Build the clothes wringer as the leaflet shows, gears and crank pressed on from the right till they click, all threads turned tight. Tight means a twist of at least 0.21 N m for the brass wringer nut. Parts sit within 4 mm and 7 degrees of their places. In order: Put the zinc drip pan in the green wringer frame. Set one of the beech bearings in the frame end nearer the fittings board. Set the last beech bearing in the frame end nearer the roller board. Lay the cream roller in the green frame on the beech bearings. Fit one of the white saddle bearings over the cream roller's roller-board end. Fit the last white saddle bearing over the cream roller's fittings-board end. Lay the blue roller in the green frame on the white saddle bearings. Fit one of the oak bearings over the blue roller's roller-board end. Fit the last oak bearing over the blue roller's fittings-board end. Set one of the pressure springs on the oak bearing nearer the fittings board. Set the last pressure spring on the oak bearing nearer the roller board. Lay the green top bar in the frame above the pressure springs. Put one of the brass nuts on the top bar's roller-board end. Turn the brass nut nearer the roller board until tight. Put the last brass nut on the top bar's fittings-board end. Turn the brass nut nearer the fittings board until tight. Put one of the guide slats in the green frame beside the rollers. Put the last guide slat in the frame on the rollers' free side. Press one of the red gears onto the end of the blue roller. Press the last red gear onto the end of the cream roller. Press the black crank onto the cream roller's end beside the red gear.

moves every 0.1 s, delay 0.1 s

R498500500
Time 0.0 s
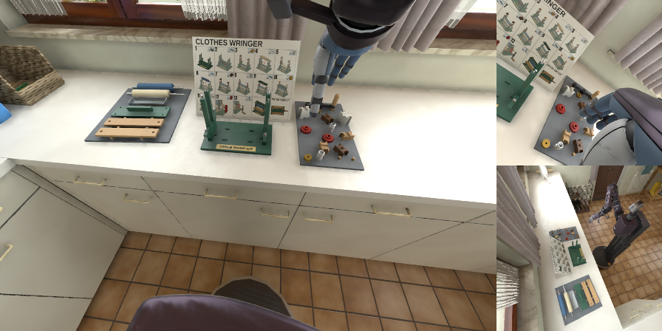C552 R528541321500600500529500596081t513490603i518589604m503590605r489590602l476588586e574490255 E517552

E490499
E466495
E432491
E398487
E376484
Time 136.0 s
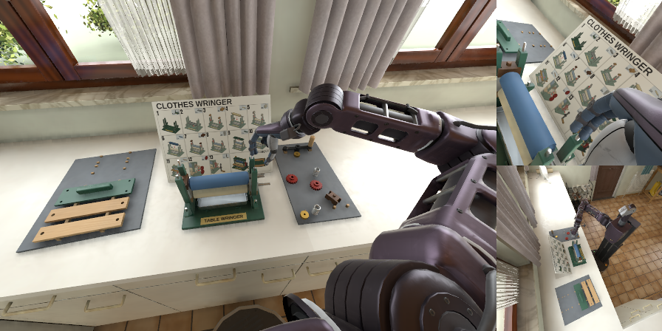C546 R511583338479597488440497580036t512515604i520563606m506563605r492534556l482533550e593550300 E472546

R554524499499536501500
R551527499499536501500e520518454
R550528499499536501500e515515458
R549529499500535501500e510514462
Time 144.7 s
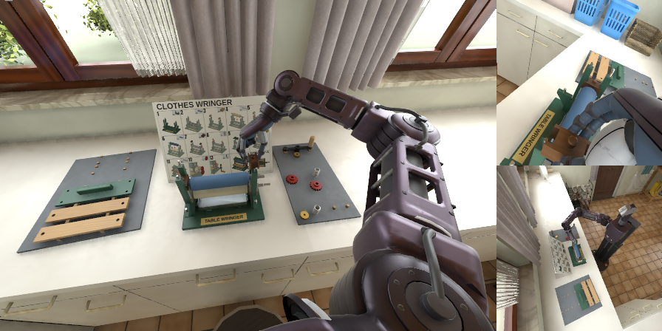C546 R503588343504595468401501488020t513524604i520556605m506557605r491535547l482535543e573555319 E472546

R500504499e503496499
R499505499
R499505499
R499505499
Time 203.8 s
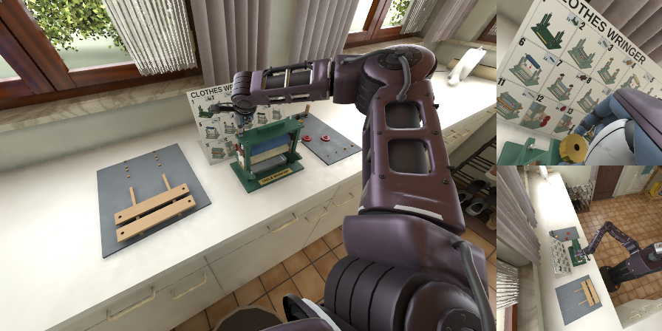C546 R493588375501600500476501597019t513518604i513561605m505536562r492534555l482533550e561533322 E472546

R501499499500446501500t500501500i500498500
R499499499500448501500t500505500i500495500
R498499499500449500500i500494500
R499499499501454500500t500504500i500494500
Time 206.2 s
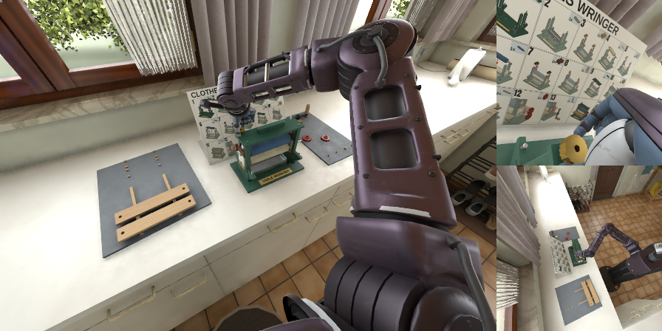C546 R493588376501600499505501600019t512517604i513560605m505536555r492533550l482533545e553528323 E472546

R499499498500440501500i500501500m500500505r500500503l501500501
R499498498500445501500i500501500m500500504r500501503l501500501
R499499499500447501500t500505500i500496500m500500503r500501503l501500504
R499499499500448501500r500500503l500500504e505530505
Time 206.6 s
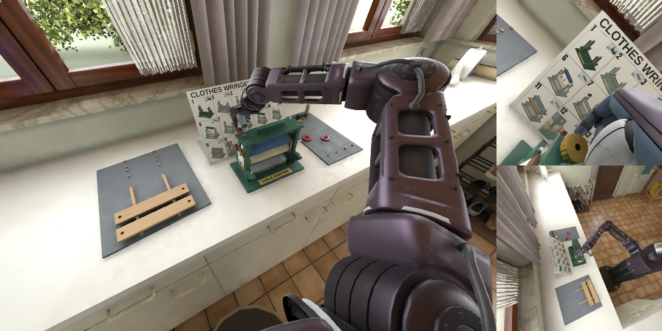C546 R493588375501600500434501575019t512517604i513561605m505536560r492534553l482533547e564536321 E472546

R499499499500450501500t500505500i500496500
R500500499501462501500t500499500i500496500
R499499499501479501500t500501500i500498500
R499499498500509500500t500509498i501492498m500501499r500500499l500500499
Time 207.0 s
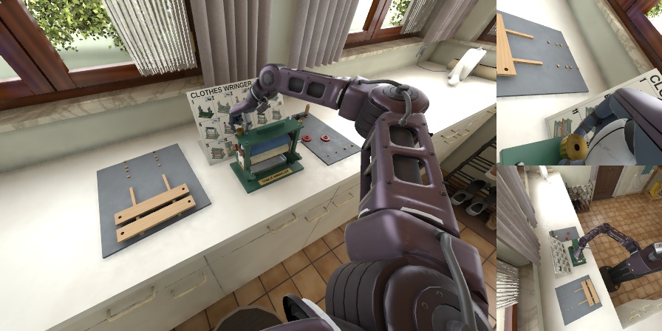C546 R493588375500600500404500527015t513520605i513557605m505536562r492533556l482533550e562544323 E472546

R500499498500534499500t501517496i502486496m500500497r500500497l501500498
R500499498501549500500t501520494i502484495
R499499498501553500500i503483495m500500497l501500498
R499499499500554501500t503518495m500500497r500500498l501500498
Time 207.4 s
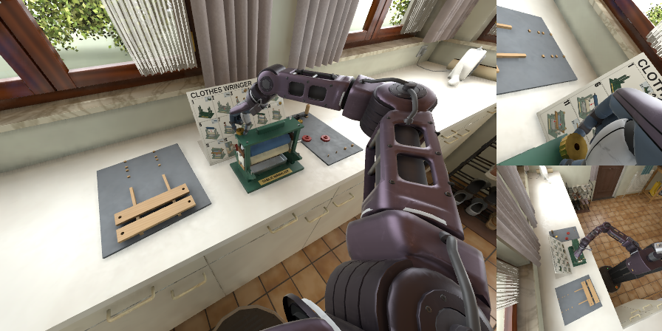C546 R493588375501600500424501565011t511523604i513556605m505536559r492533553l483533548e565539322 E472546

R499499500500557500500t504517495i502482494r500500498
R499499500500560500500t505517495m500500497r500500498l500500498e469481507
R499499500501562500500e458478508
R499499500501561500500i503483495m500500498r500500498l500500498e448471505
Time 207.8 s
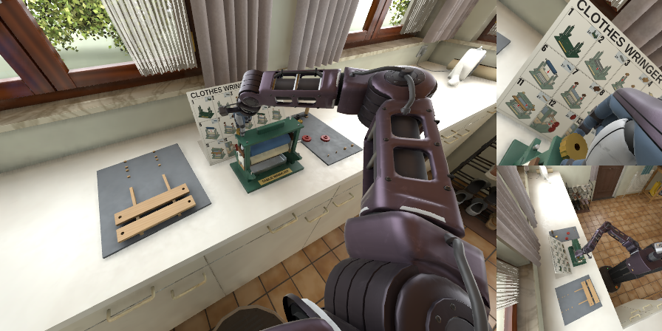C546 R493588375500600499490501599011t511522604i512556605m505536555r492533551l483533546e554532324 E472546

R499500500500561500500e438468501
R500499500500554500500t503511497i502490497e439470497
R500498500501536499500t501502500i500498500r500500501l500500501e457482496
R500499500500510499500t500498500i499502500m500500501
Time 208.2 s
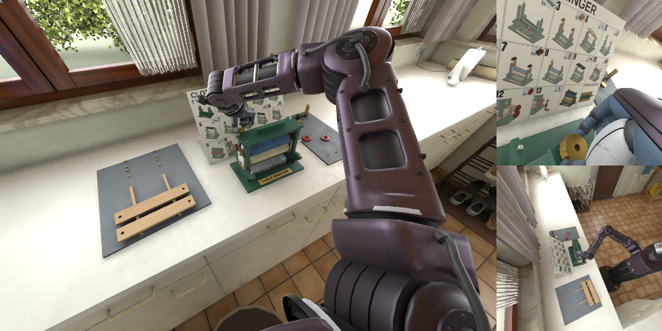C546 R493588376500600500560500580012t511521604i513555605m505536554r492533550l482533545e534522324 E472546

R500499499499477500500t501497500i499504500e517494496
R500500498499453500500t501496500i500505500e543502497
R499500496500441500500i500503500e560519499
R499499497500438500500e563534500
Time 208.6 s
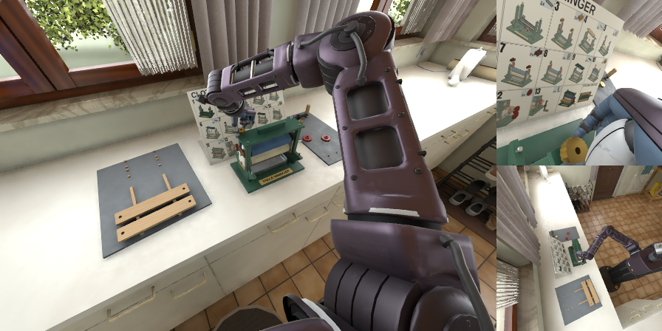C546 R493588376501600500531500595018t511517605i513560605m505536555r492533551l482533546e546523323 E472546

R499499498500438501500i500501500m500500502r500500501l500500501
R499499498500439500500t501500500m500500504r500500502
R499499498500444501500m500500505l500500501
R499499498500447501500t501506500i500495500m500500505r500501504l500500504
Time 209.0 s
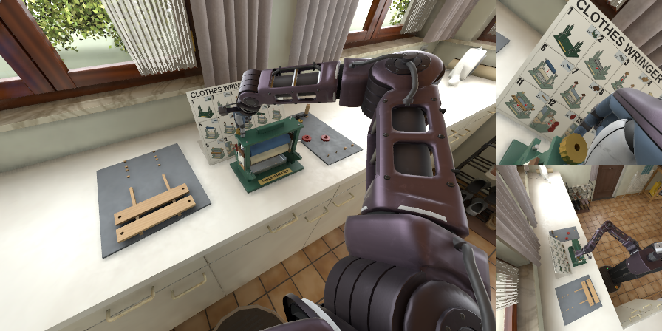C546 R493588375501600499461501592020t511516605i513561605m505536557r492533552l482533546e560532321 E472546

R499499499500449501500e508527503
R500499499501449501500i500495500e498531508
R500499499501458501500t500505500i500495500
R499500499501473501500t500505499i501494499
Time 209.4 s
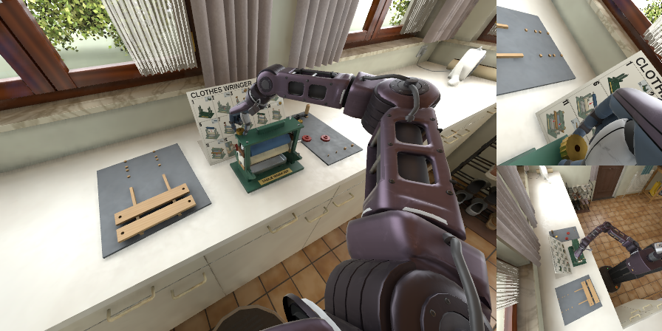C546 R493588375500600500408500538014t513521605i512558606m505536562r492534556l482533550e563543323 E472546

R499500498500500500500t500512497i502487496m500500498r500500498l501500498
R499500498500527499500t501518494i503481493m500500497
R500499498500546499500t501519494i503483494r500500497
R499499499501552500500t503519494i503482494m500500497l500500498
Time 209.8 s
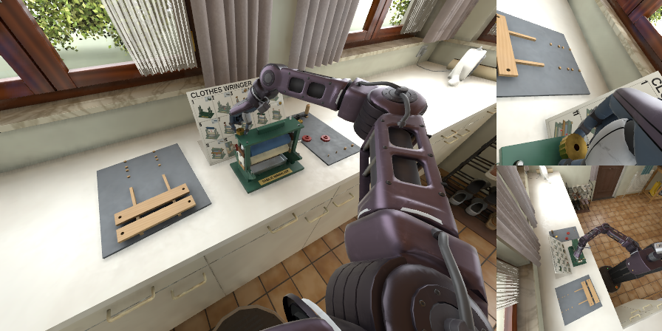C546 R493588375501600500411501546011t511522604i513555605m505536560r492534554l483533549e564542322 E472546

R499499499501553501500r500500498e496482498
R499499499500556501500m500500497r500500498l500500498
R499499499500559500500e473481506
R499499500500562500500m500500497r500500498l501501498e463481508
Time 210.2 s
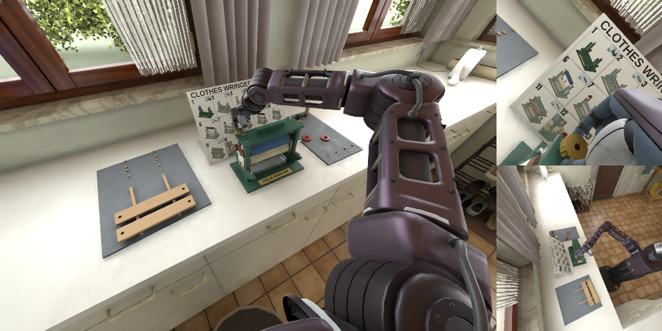C546 R493588375500600499464501593011t511522604i514556605m505536556r492534551l482533547e560535323 E472546

R499499500501562500500e450475507
R499500499500561500500t505518494r499500498l500500498e441468502
R500499500500558499500t504514496i501487496m500501499l500500499e436469498
R500498500500543499500t501505499i500495499m500501500r500501500e450478496
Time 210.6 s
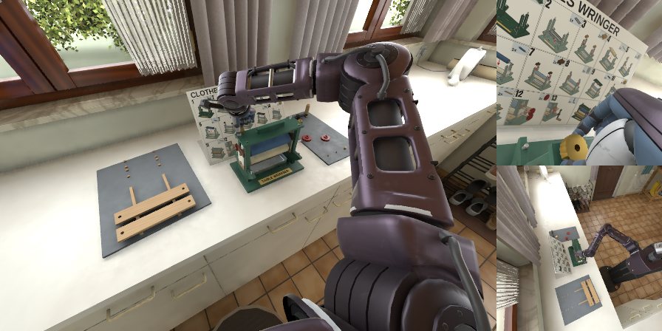C546 R493588376500600500542500591011t511522604i514555605m505536554r492534549l482533545e539524324 E472546

R500498499501520499500t500499500i500501500m500500501r501500501l500500501
R500499499500486500500t500497500i501503500e508492496
R500500498499458500500t501496500i501505500
R500499497499443500500e556514499
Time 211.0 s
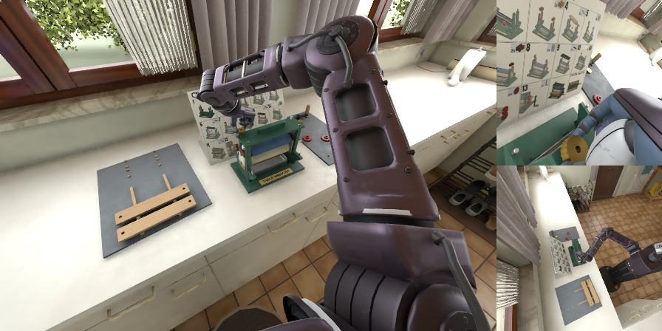C546 R493588376500600500553500585016t511519604i514557605m505537555r493534550l482533545e539520322 E472546

R499499497500443500500t500498500i500502500e561531501
R500499498501461500500m500500502r499500501l500500501
R499499499t501500500i499501500m500500504r499500503l500500503
Rm500500505r499500503
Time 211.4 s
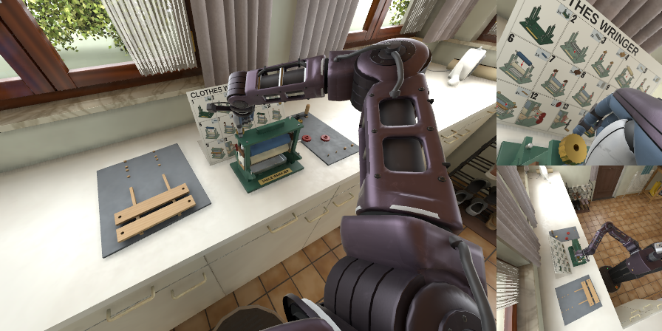C546 R493588375501600500494500600020t511516604i514560605m505536556r492534551l482533546e554528322 E472546

Ri499501500m500500505r500500503l500499503
Rt501500500
Rm500500502r500500502l500500501
R501500499500496500500l500500501
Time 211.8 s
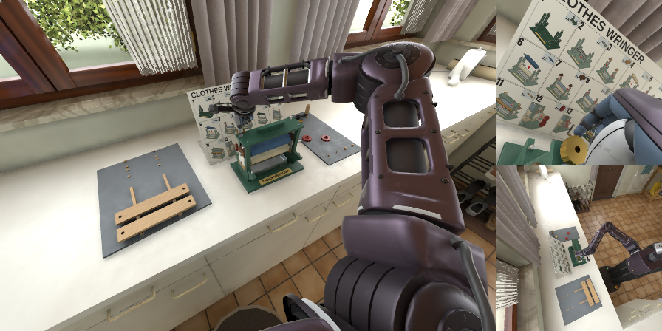C546 R493588376501600500493500600020t512517604i513561605m505536561r492534554l482532549e555528323 E472546

R500500498499477500500
R499500498499457500500
R501499499500447500500
R501499499501447501500t500501500i499499500
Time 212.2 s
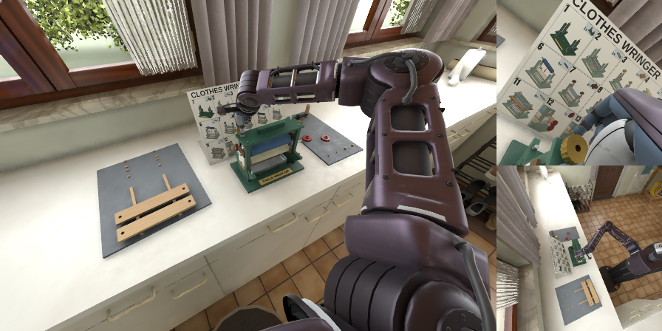C546 R493588375501600499457501591020t512517604i513561605m505536562r492534555l482533550e562533321 E472546

R499499499501448501500t500505500i499495500e510525502
R498499499500448500500i500495500e499531507
R499499498500453500500t500504500i500495500
R500500498500468501500t500499500i500496500
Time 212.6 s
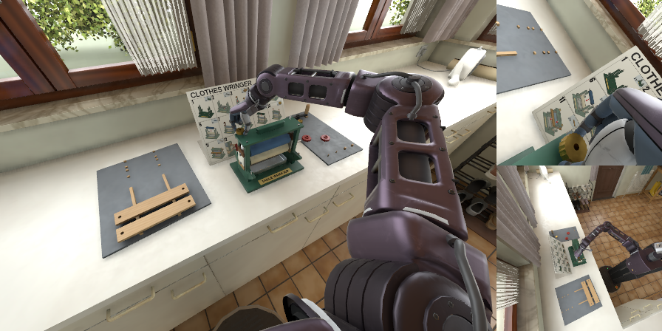C546 R493588375501600499409501542015t513520604i512558605m505536562r492534555l482533550e562543323 E472546

R499499498501491500500t500506499i501493499
R500499498501520499500t501513497i502486496m500500498r500500498l501500498
R500499498500541499500t502519495i503483494m500500497
R500499498500552500500r500500497
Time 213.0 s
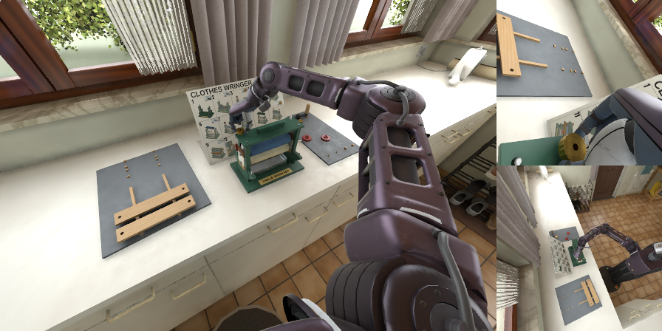C546 R493588375501600500409501541012t511521604i512556605m505536561r492534554l482533549e564542322 E472546

R499499498501554501500t504518495i503482494m500500497l501500498
R498499498501556500500r500500498
R498499498501559500500m500500497r500500498l501500498e477484506
R498499499501560500500r500500498l500500498e465480508
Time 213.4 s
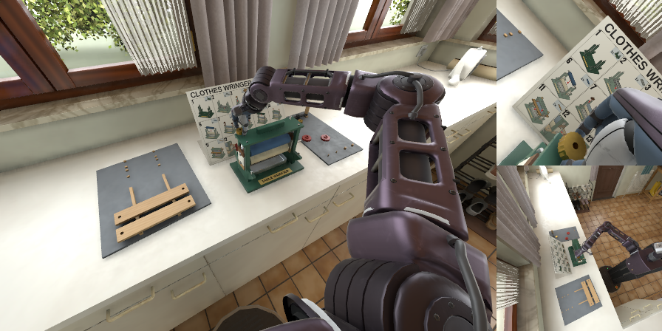C546 R493588375501600499450501587011t511522604i513555605m506536558r492534552l483533547e563537322 E472546

R498499499501561500500e455475507
R498499499501561500500t505518494m500500498r500500498l500500498e443469504
R498499500501561499500t505516495i502485495e435467499
R498498501501547499500t502507498i501493498m500500499l500501500e445474496
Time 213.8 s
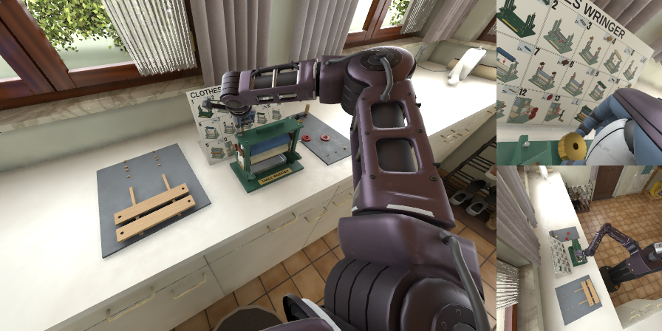C546 R493588375499600499538501593011t510522604i513555605m506536555r492533549l482533545e540525325 E472546

R498498501502527499500t500499500i500501500m500500501r500500501l500500501
R499498501501496500500t501498500i500502500e499492496
R500499500501466500500t502496500i500504500e527493495
R500499498500446500500e551507498
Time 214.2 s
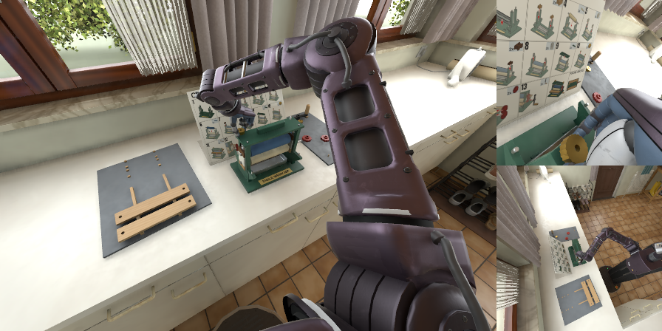C546 R493588376500600500558500582016t509518604i512558605m506536555r492533550l482533545e538520323 E472546

R500500497500440500500e563528501
R500499498500439500500t501499500m500500502r500500501l500500501e560536499
R500499499501440500500t501500500i500501500m500500504r500500502
R499498498501441500500t501500500m500500505l500500501
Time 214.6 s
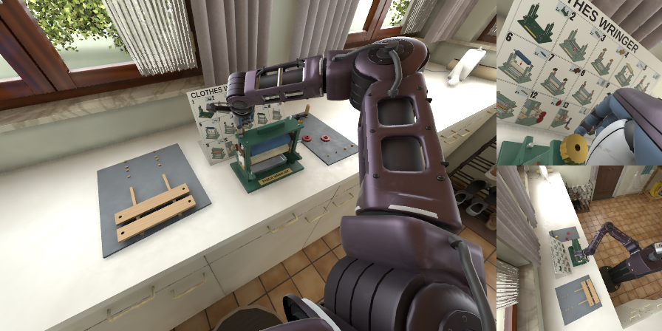C546 R493588376501600499483501599019t511517604i512560605m506536557r492533551l482533546e558531322 E472546

R499498498501444500500t501500500i500501500m500500504r500500502l500500501
R499499498500447501500t501504500i500495500m500500503r500500504l500500504
R499500499500448501500t501507500i500495500e504531505
R500500499500450501500t501504500i500495500
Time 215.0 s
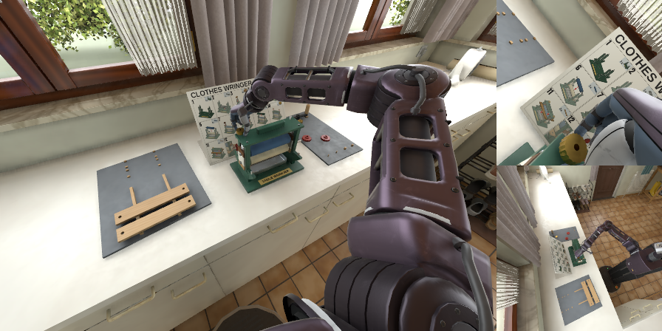C546 R493588375501600499421501561017t512519604i512559605m506536561r492533554l482532549e564539322 E472546

R500500499500463500500t501499501i501499500
Rt501504499i501492498r500501499
R499499498501512500500t501511497i502486496m500500498r500500498l501500498
R500499498501536500500t502518495i503482494m500500497r500500497
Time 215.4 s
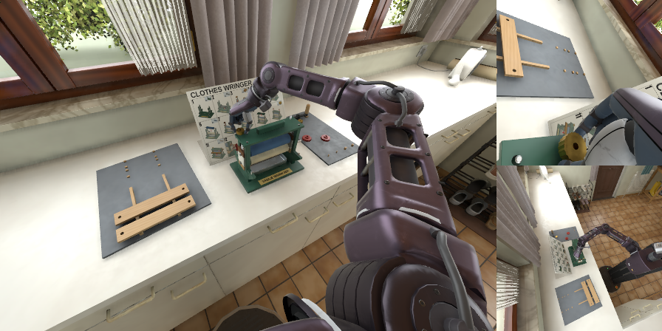C546 R493588375500600499403501526013t513521604i513556605m506536562r492534555l482533550e562543323 E472546

R500499498501550500500
R499499498500553500500m500500497r500500498l501500498
R499499498500555500500m500500497r500500498
R499499499501557500500r500500498l500500498e481483504
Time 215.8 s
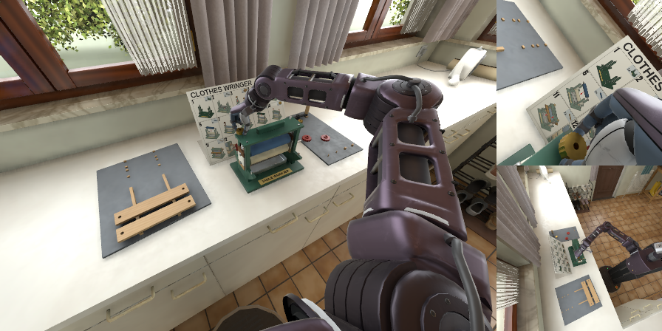C546 R493588375501600499438501578011t511522604i514555605m506536558r492533552l483533547e563538322 E472546

R499499499501560500500m500500497r500500498l500500498e469480507
R499499499501561500500e458478508
R498499499500562499500t504516496m500500498r499500498l500500498e446472506
R499499500500561499500e436468501
